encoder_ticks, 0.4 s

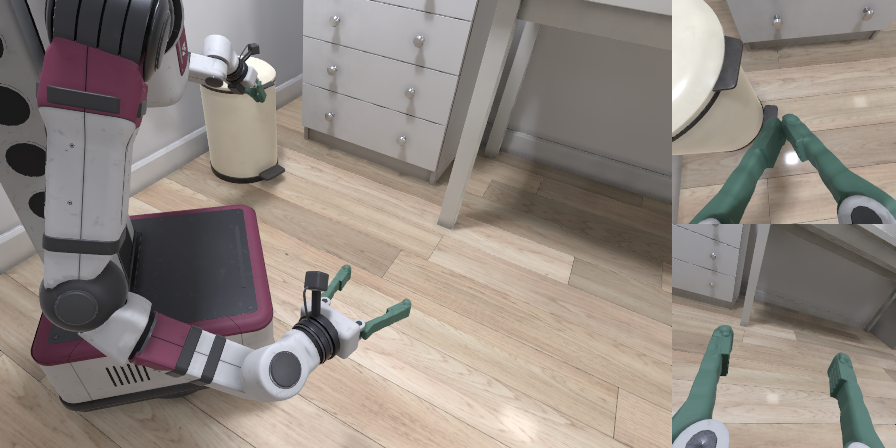R joints -21 24 76 -41 53 -132, 356 -289 404, 82 57 -10, 58 -81 7, 100. L joints -33 37 110 -1 -47 -106, 273 514 369, 51 41 -76, 75 -63 17, 0. Torso joints 344. Camera 157 -709 926, 23 73 -65, 97 -25 6
1806,2320,2911,1576,2646,547,100,1671,2467,3297,2040,1513,839,0,344

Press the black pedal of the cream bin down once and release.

1804,2321,2919,1576,2643,551,100,1669,2472,3302,2042,1510,842,0,301
